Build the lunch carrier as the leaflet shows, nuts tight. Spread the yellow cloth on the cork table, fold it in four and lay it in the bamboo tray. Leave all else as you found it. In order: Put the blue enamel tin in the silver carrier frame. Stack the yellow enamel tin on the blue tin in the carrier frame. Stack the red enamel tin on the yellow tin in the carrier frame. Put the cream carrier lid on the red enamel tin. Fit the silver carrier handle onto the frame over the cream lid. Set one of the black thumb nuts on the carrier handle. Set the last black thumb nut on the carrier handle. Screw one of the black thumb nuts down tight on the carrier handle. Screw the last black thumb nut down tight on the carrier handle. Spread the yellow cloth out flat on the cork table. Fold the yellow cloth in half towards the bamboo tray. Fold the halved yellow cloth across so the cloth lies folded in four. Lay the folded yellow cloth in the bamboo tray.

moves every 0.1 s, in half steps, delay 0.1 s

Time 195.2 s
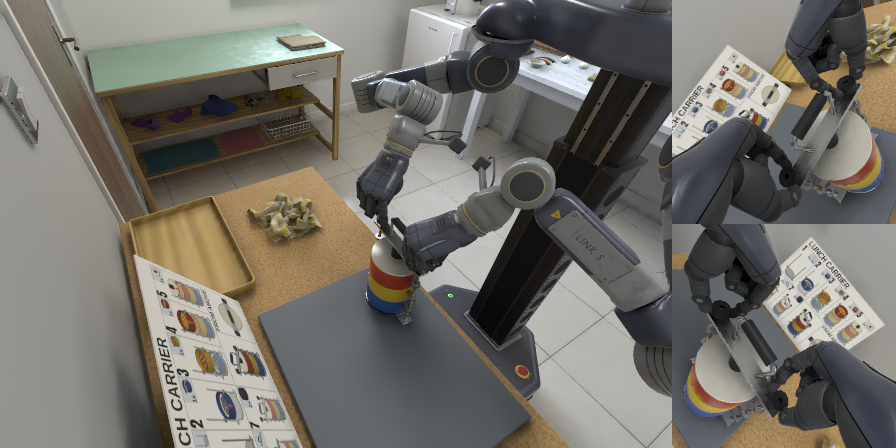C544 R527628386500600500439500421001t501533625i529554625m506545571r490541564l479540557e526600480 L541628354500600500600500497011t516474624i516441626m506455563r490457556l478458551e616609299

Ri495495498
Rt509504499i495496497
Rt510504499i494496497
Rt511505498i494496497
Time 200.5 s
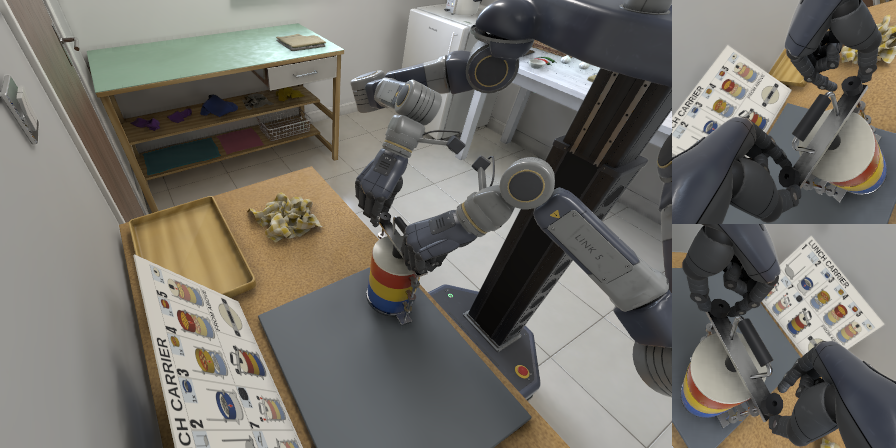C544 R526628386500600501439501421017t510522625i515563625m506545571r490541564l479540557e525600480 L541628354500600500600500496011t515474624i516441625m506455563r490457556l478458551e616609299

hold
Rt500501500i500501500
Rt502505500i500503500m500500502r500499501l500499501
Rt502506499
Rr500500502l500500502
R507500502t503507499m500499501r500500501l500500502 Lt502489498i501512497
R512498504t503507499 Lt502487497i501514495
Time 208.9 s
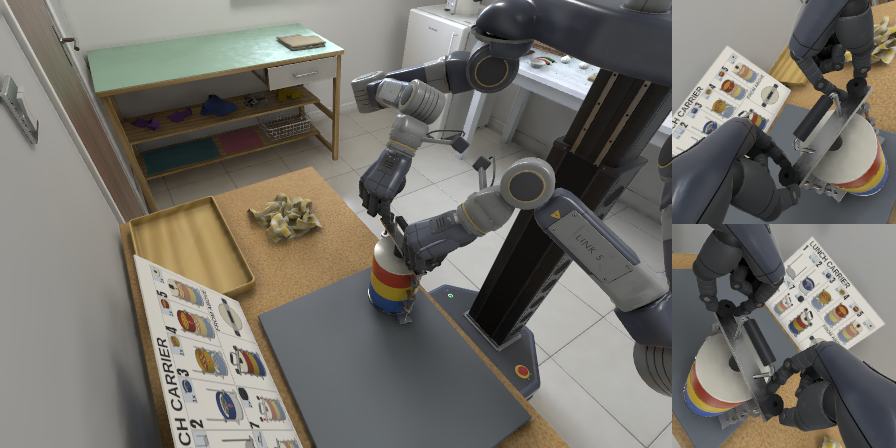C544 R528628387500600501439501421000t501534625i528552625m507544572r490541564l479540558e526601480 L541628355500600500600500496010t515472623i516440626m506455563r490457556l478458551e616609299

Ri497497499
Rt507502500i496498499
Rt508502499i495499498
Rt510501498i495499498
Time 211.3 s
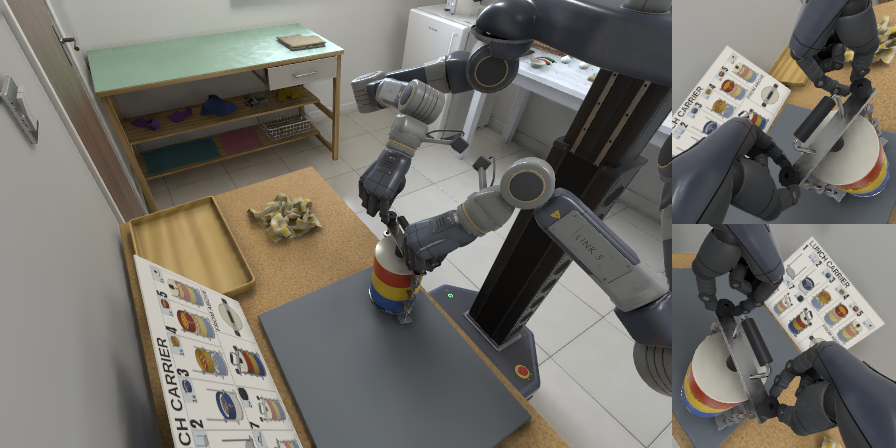C544 R528628387500600501439501421000t507536623i523550623m507544572r490541564l479540558e526601480 L541628354500600500600500496010t515473624i516440626m506455563r490457556l478458551e616609299

Rt508498500i495502500
Rt509499500i496502500
Ri497501500
Rt505491501i497509502
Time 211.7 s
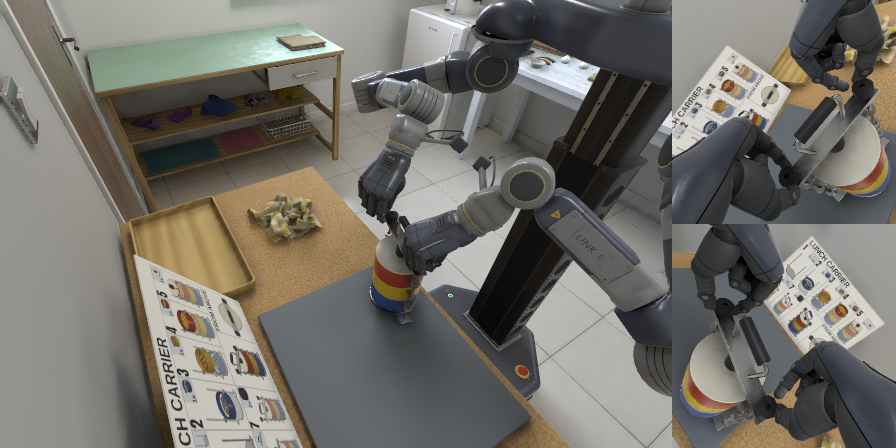C544 R528628387500600501439500421000t511535623i518552623m507544572r490541564l479540558e526601480 L541628354500600500600500496010t515473624i516441626m506455563r490457556l478458551e616609299

Rt504487502i498511503
Rt503486502i498512502
Rt500490501i502507500
Rt493495501i508501500 L504500499
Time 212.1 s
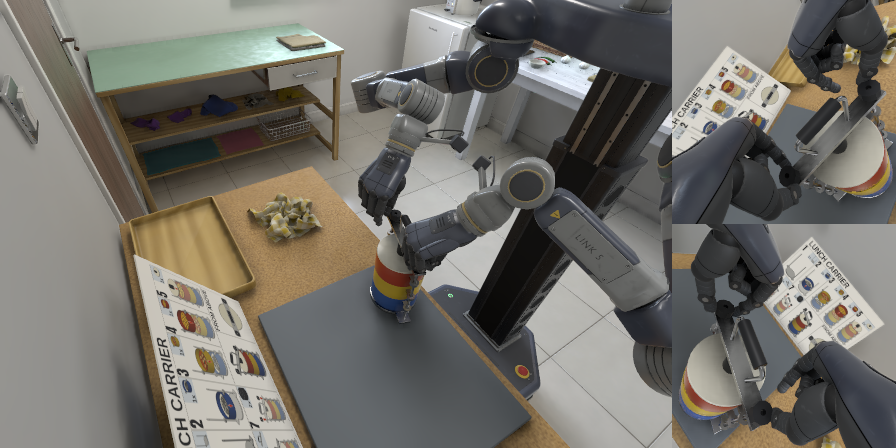C544 R528628387500600501439500421012t514527624i515564625m507544572r490541564l479540558e526601480 L541628355500600500600500496010t517473624i516440626m506455563r490457556l478458551e616609299

Rt487501501i514496500
Rt485505500i513492500
Rt492507500i508492500 Lt500485495i503517494
Rt500508500i501492499
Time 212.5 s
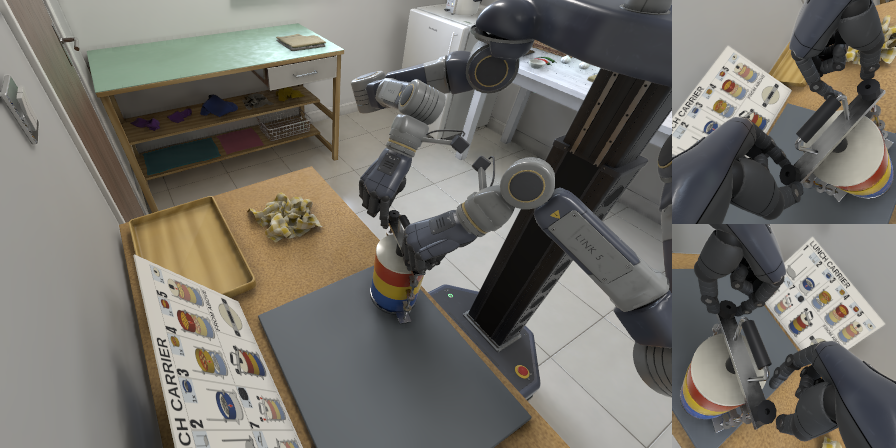C544 R528628387500600501439501421009t499527624i530560625m507544572r490541564l479540558e526601480 L541628354500600500600500496009t519472624i515439626m506455563r490457556l478458551e616609299

Rt506509500i495491498 Lt499486496i503516495
Rt508509500i494491498
Rt507504500i496495499
Rt505500500i498499500 Lt498486496i502519493
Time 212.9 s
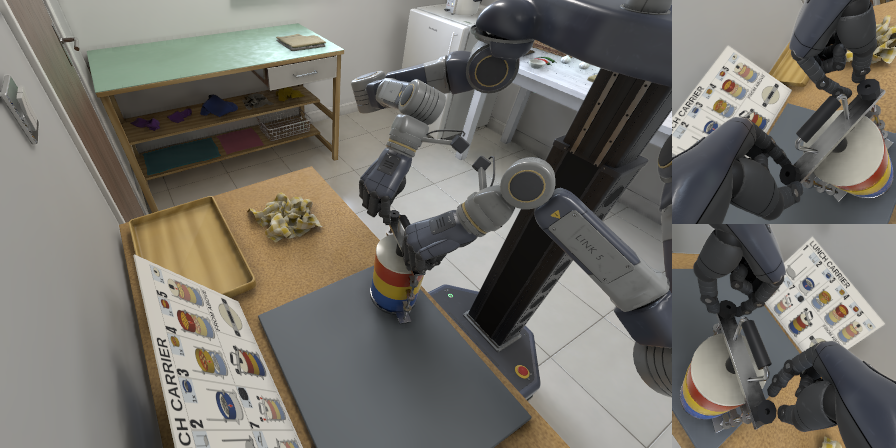C544 R528628387500600501439501421000t505537624i526549624m507544572r490541564l479540558e526601480 L541628354500600500600500496009t519471624i516439626m506455563r490457556l478458551e616609299

Rt504498499i498501499
Rt504497499i497502499
Rt505498499i496503499 Li503517494
Rt505498499i495503500
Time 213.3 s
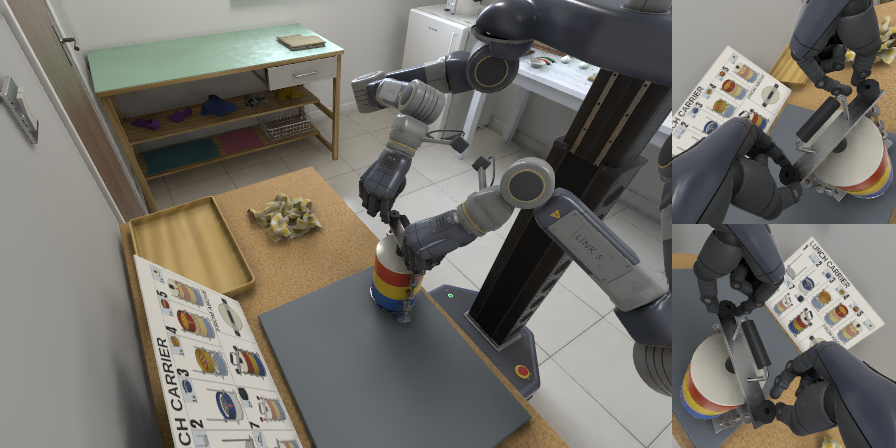C544 R528628387500600501439501421000t510537624i524549623m507544572r490541564l479540558e526601480 L541628354500600500600500496009t518472624i515439626m506455563r490457556l478458551e616609299

Rt506498500i495502501
Rt506499500i496501501
Rt506499500
Rt503489502i498510502 Lt498486496i503518494
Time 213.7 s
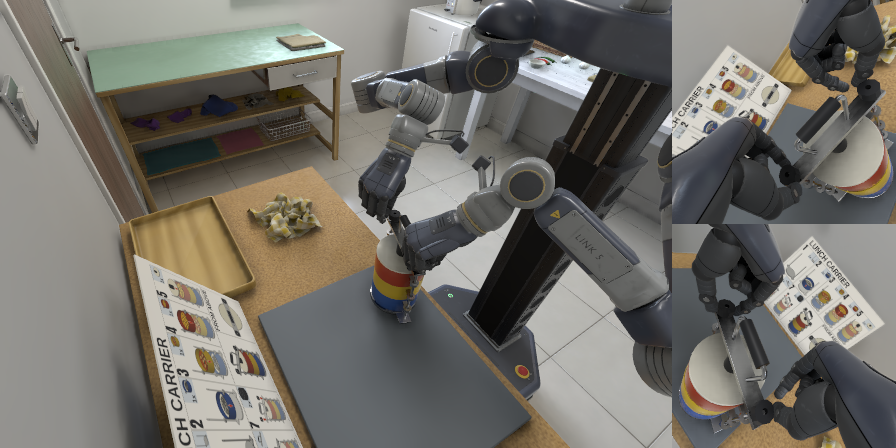C544 R528628387500600501439501421000t513535623i517552624m507544572r490541564l479540558e526601480 L541628354500600500600500496010t517472624i515439626m506455563r490457556l478458551e616609299

Rt502486502i498513502
Rt500487501i499511501
Rt495493500i505505500
Rt489499500i512498500
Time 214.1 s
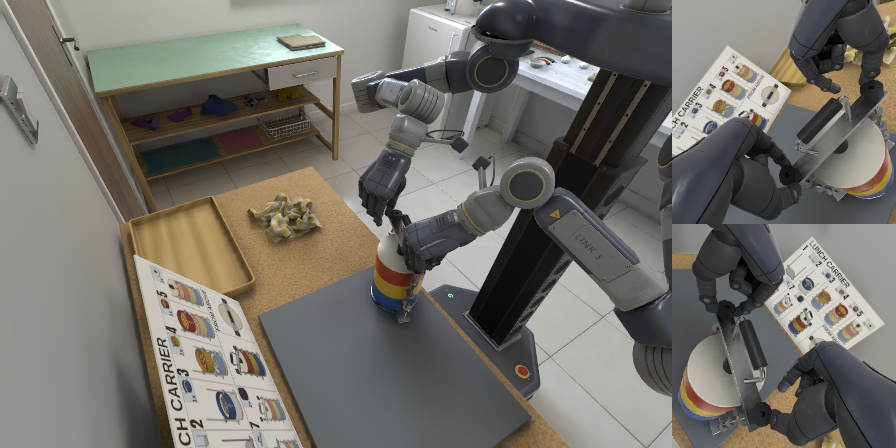C544 R528628387500600501439500421014t514525624i516564625m507544572r490541564l479540558e526601480 L541628355500600500600500496010t517472624i515439626m506455563r490457556l478458551e616609299

Rt485504500i515494500
Rt488507500i510492500
Rt496508500i503492499 Lt497486496
Rt504509500i497491498
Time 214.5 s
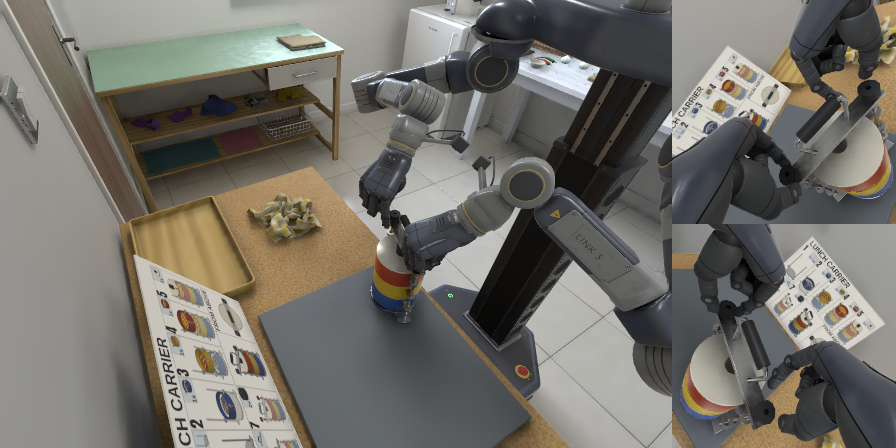C544 R528628387500600501439501421008t498528624i531558625m507544572r490541564l479540558e526601480 L541628355500600500600500496010t517472624i515439626m506455563r490457556l478458551e616609299

Rt508509500i494491498
Rt508505501
Ri497498499
Rt504499500i498501500
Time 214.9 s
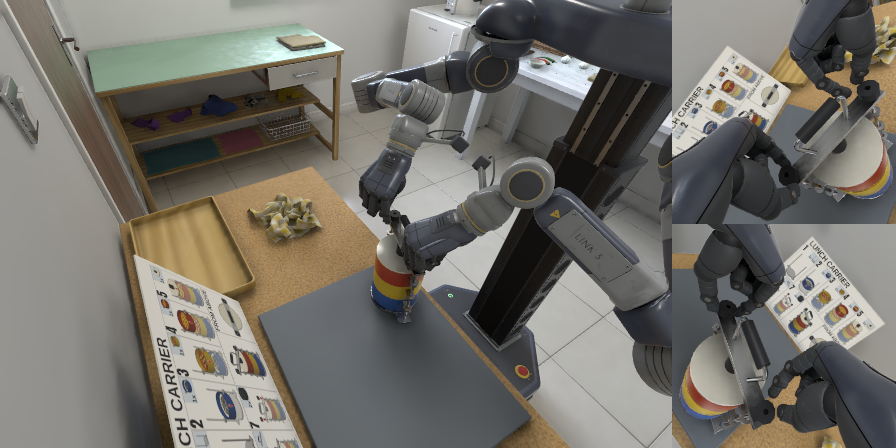C544 R528628387500600501439501421000t506537625i525549623m507544572r490541564l479540558e526601480 L541628355500600500600500496009t515472624i515439626m506455563r490457556l478458551e616609299

Rt504498499i498502500
Rt505498499i497502500
Rt505498499i496502500
Rt505499499i495502500
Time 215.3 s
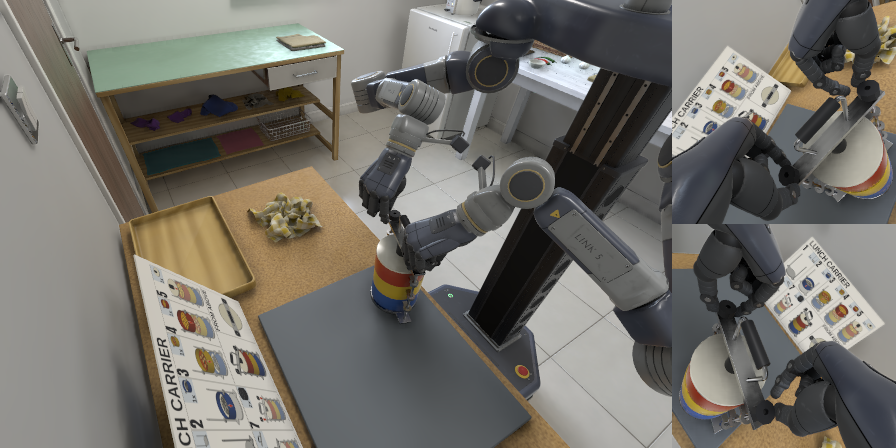C544 R528628387500600501439501421000t511536624i522551623m507544572r490541564l479540558e526601480 L541628355500600500600500496009t515472624i515439626m506455563r490457556l478458551e616609299

Rt505499499i495502500
Rt506499499
Rt502490501i497509502
Rt502487502i498512502
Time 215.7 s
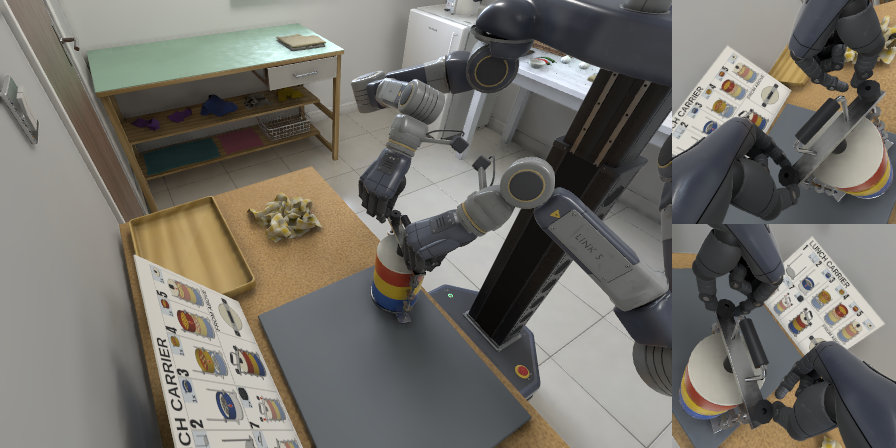C544 R528628387500600501439501421000t515535622i517553623m507544572r490541564l479540558e526601480 L541628355500600500600500496010t514472624i515440626m506455563r490457556l478458551e616609299

Rt500487502i498511502
Rt497492501i503506501
Rt490497500i509500500
Rt485502500i514495500
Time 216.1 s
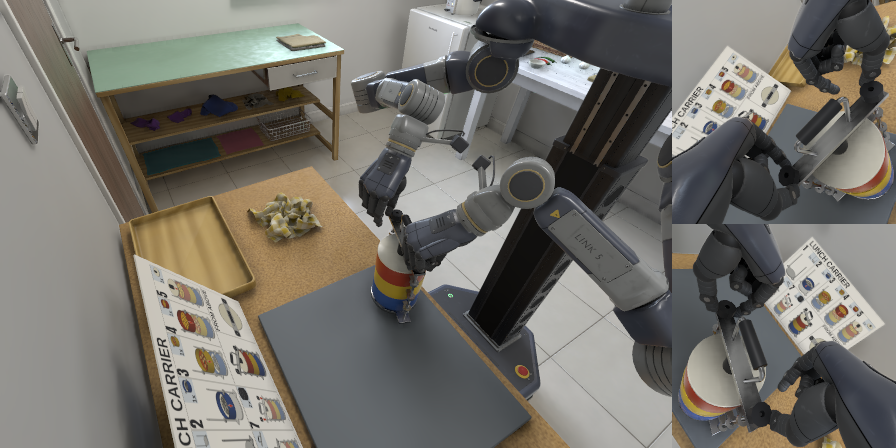C544 R528628387500600501439501421015t513524624i517565625m507544572r490541564l479540558e526601480 L541628355500600500600500496010t514472624i515440626m506455563r490457556l478458551e616609299

Rt486507500i513493500
Rt493508501i506492500
Rt501509500i499492499
Rt507509500i494490498
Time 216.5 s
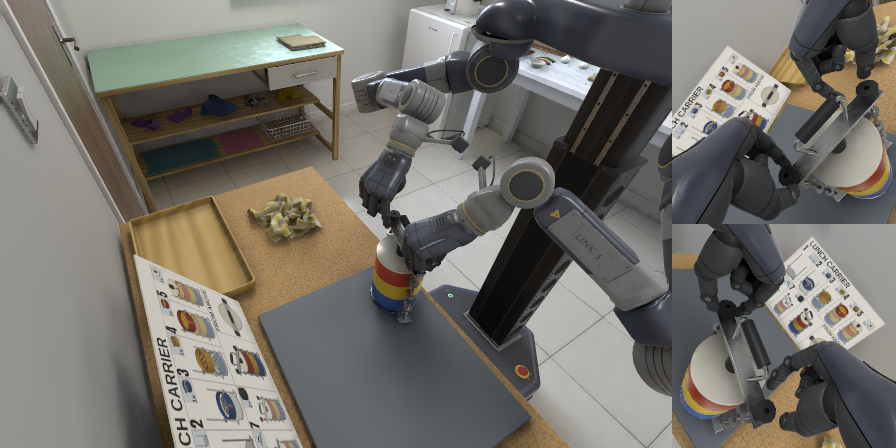C544 R528628387500600501439501421006t498529625i531557626m507544572r490541564l479540558e526601480 L541628355500600500600500496010t514472624i515440626m506455563r490457556l478458551e616609299

Rt509506500
Ri497496499
Rt504500500i498500499
Rt504499499i498502499
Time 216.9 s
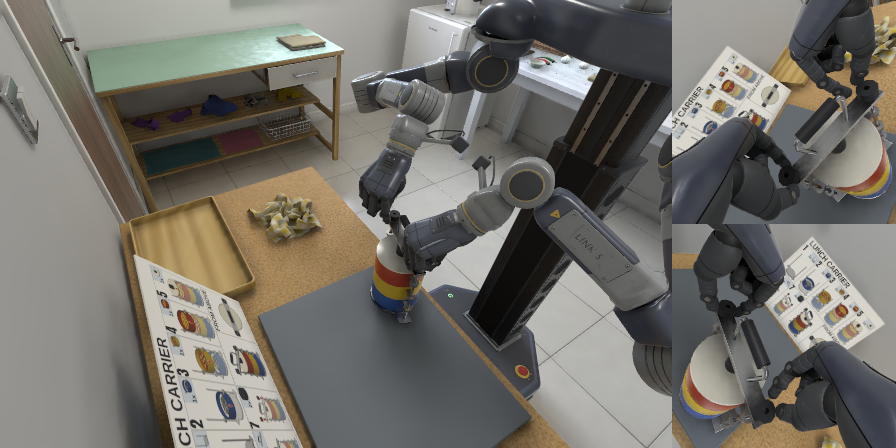C544 R528628387500600501439501421000t507537625i525549624m507544572r490541564l479540558e526601480 L541628355500600500600500496010t514472624i515440626m506455563r490457556l478458551e616609299

Rt504498499i497502499 Lt501486496
Rt505498499i496503500
Rt505498499i495502500
Rt506499499i495502500
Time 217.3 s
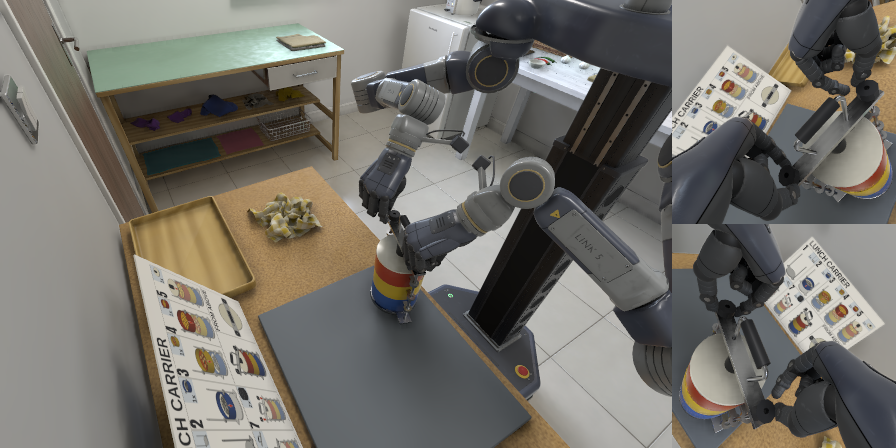C544 R528628387500600501439501421000t511536623i521551623m507544572r490541564l479540558e526601480 L541628355500600500600500496010t515472624i515440626m506455563r490457556l478458551e616609299

Rt506499499
Rt503490502i497509503
Rt502488502i498511503
Rt501487502i498511502
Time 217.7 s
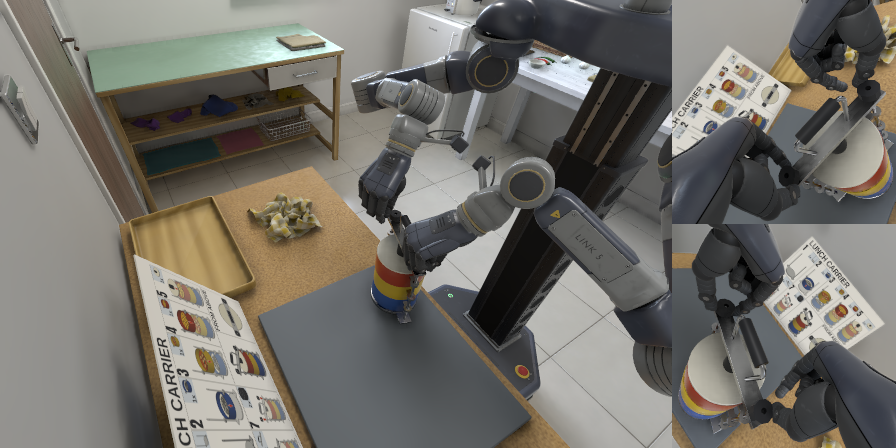C544 R528628387500600501439500421003t514532623i516557624m507544572r490541564l479540558e526601480 L541628355500600500600500496010t515472624i515440626m506455563r490457556l478458551e616609299

Rt499491501i500506500
Rt493495501i507502500
Rt487500500i513497500
Rt485505500i515493500
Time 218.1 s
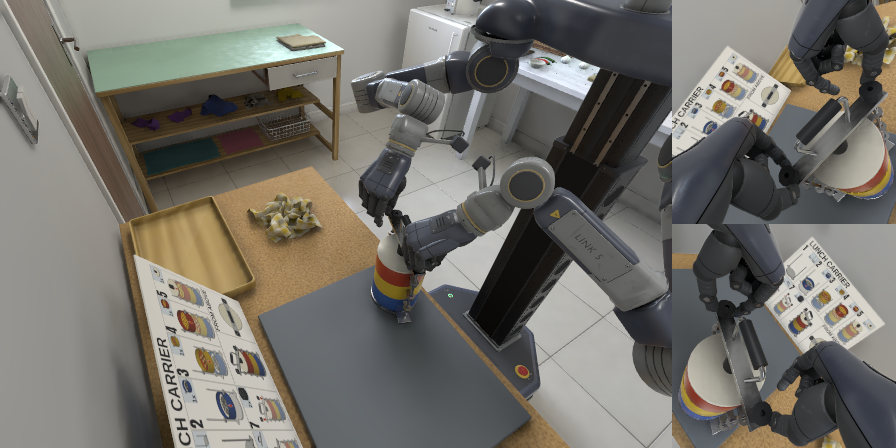C544 R528628387500600501439501421016t510523625i519564625m507544572r490541564l479540558e526601480 L541628355500600500600500496010t515472624i516440626m506455563r490457556l478458551e616609299

Rt490508500i509492500
Rt498508500i502492499
Rt505509499i495491498
Rt508509499i494491497
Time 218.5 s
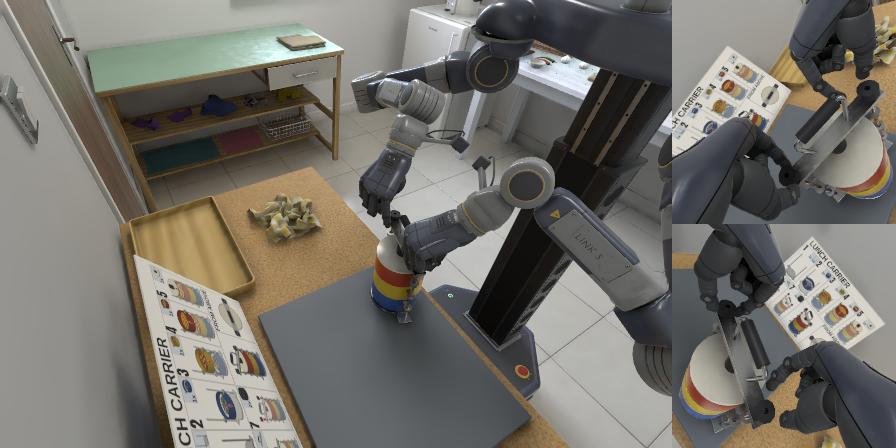C544 R528628387500600501439501421003t499531625i530555625m507544572r490541564l479540558e526601480 L541628355500600500600500496010t515472624i516440626m506455563r490457556l478458551e616609299

Rt507504500i495495499
Rt505500500
Rt504498500i498501500
Rt504498499i497502499
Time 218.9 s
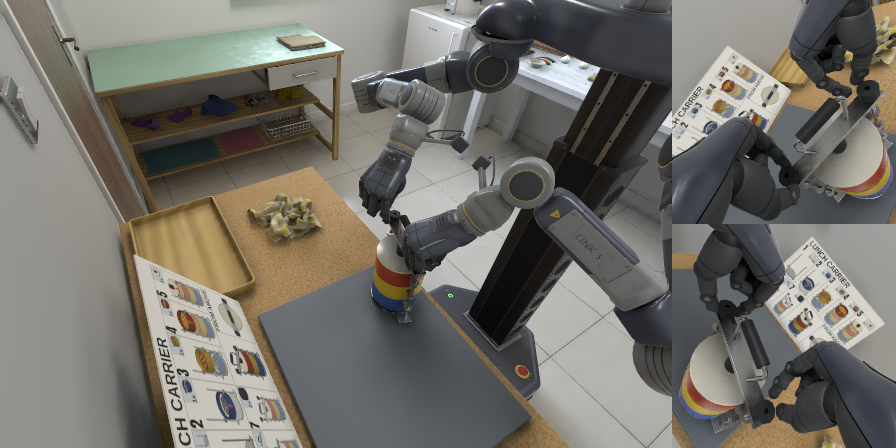C544 R528628387500600501439501421000t507537624i525549624m507544572r490541564l479540558e526601480 L541628355500600500600500496010t515472624i516440626m506455563r490457556l478458551e616609299

Rt505498499i496502499
Rt506499499i496503500
Rt506499499i496502500
Rt505499500i496502501
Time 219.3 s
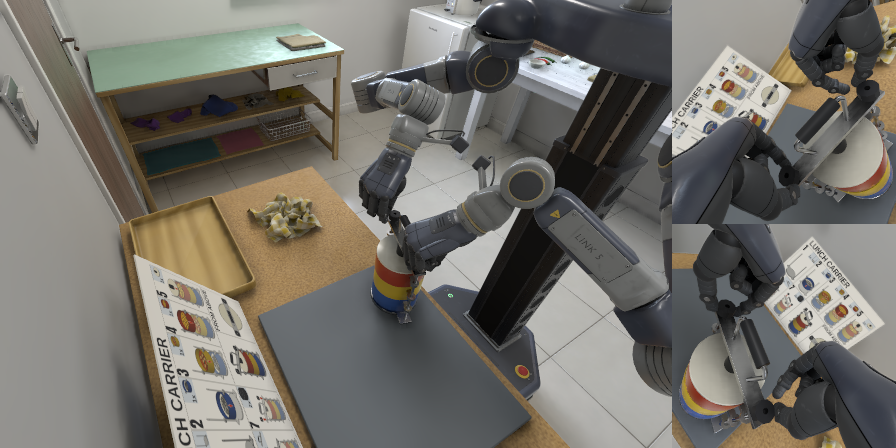C544 R528628387500600501439501421000t512535623i520552623m507544572r490541564l479540558e526601480 L541628355500600500600500496010t515472624i516440626m506455563r490457556l478458551e616609299

Rt505499500
Rt502490502i497509503
Rt502487502i498512502
Rt501487501
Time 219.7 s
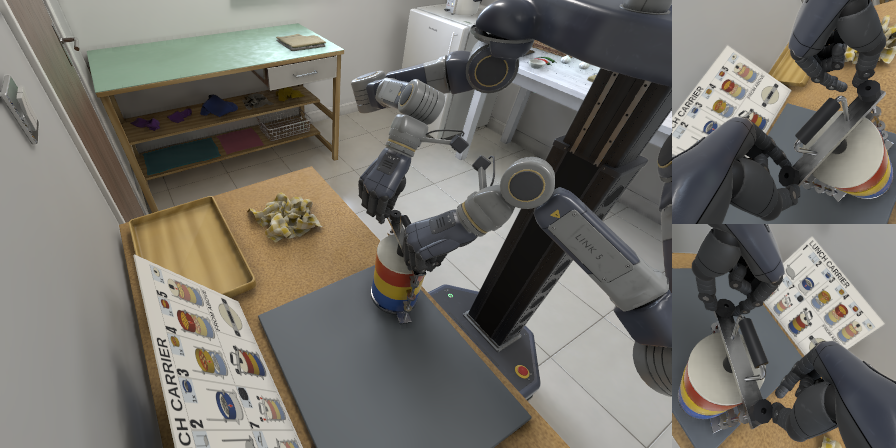C544 R528628387500600501439500421003t514532623i516557625m507544572r490541564l479540558e526601480 L541628355500600500600500496010t515472624i516440626m506455563r490457556l478458551e616609299

Rt496492501i504506500
Rt489498501i511500500
Rt485503501i515494500
Rt487507500i512493500
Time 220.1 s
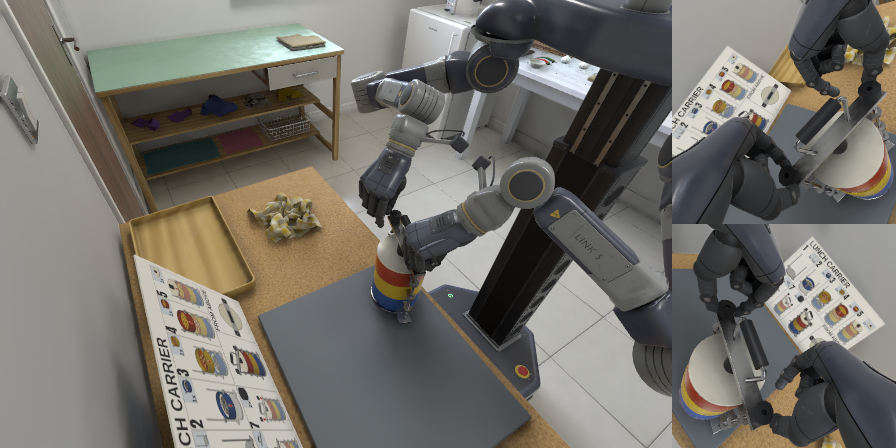C544 R528628387500600501439501421016t507523625i523564626m507544572r490541564l479540558e526601480 L541628355500600500600500496010t515472624i516440626m506455563r490457556l478458551e616609299

Rt495508499i505492499
Rt503509499i498491498
Rt507509500i494490498
Rt508505500
